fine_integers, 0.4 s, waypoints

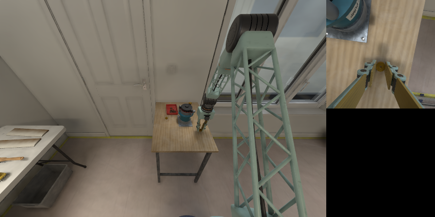R 765 -143 40, 0 0 -100, 0 -100 0, 27. Base. Camera 68 210 830, 79 0 -61, 0 -100 0
76544,-14252,4048,31412,-41,29,2674,0,0,0

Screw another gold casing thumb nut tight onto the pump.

76564,-14255,12189,30501,7516,-55,1813,6,12,3
